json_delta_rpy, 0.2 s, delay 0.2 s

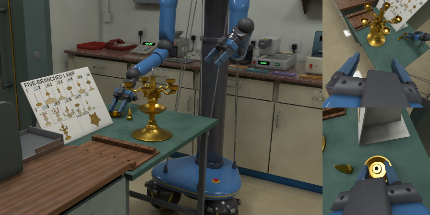R 540 -230 30, 71 3 -71, 5 -100 0, 48. L 443 255 324, 56 -44 -71, -62 -79 -1, 94. Base. Camera 2198 1083 673, -81 -51 -28, -54 84 2

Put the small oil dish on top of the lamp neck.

{"right": {"position": {"x": 0.2, "y": 0.1, "z": -0.3}, "grip": 0.09}}
